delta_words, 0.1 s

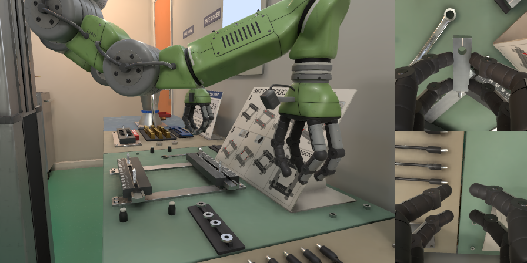R 181 144 430, 0 100 0, -41 0 91, 20, tips 18 -18 146, 18 18 146, -18 18 147, -18 -18 147. L 3 163 955, 2 100 -4, 87 -4 -50, 14, tips 18 15 146, 18 -15 146, -18 -15 146, -18 15 146. Base. Camera 273, 0 18 98, 100 -1 0

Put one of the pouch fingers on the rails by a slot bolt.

R down 1 tipaway 0t500500500i500500500m500499500r500500500 L left 25 down 2 near 55 tipaway 1 cw 18 close 14t500479490i500530484m500531483r500469483 B500500500
